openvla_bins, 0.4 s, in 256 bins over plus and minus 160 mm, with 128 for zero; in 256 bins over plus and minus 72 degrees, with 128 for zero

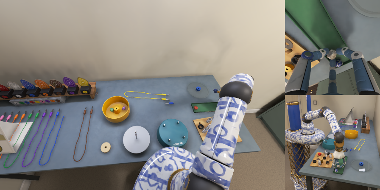R 559 79 856, -1 61 79, 87 -39 31, 24, tips 0 -19 147, 17 10 146, -20 12 146. Base. Head 19 52. Camera 753, 0 -61 -79

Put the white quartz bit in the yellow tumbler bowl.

71 113 101 121 118 123 17 128 128 128 128 128 128 128 128 128 128 128 128 128 128
